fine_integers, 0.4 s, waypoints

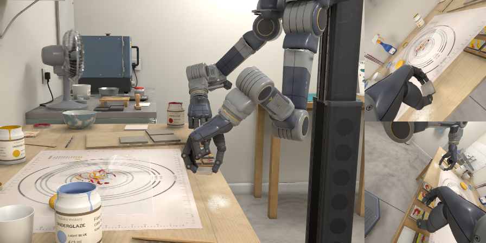R 352 84 919, 0 0 -100, 0 100 0, 46, tips 15 16 125, 24 77 126, 6 78 126, -10 40 66, -21 39 60. L 384 426 921, 0 0 -100, -98 22 0, 33, tips 15 -23 124, 24 -72 125, 7 -72 125, -10 -43 56, -22 -42 51. Base. Camera 486 1407 1206, -5 -98 -17, -100 5 0
35181,8422,91916,-27,-31391,-15,4604,1499,1629,12453,2365,7692,12556,598,7774,12560,-965,4008,6609,-2099,3882,5960,38394,42611,92094,19662,-24487,41,3349,1455,-2344,12395,2377,-7188,12496,654,-7197,12484,-1050,-4264,5561,-2220,-4206,5085,0,0,0

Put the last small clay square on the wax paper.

35141,8379,93619,-16,-31379,8,4649,1518,1644,12454,2362,7699,12553,595,7824,12564,-969,4030,6577,-2073,3875,5964,38379,42579,92097,19657,-24489,41,1846,1538,-3585,12145,2315,-6545,12381,563,-6705,12352,-1069,-4282,5527,-2164,-4169,5084,-7,7,-1
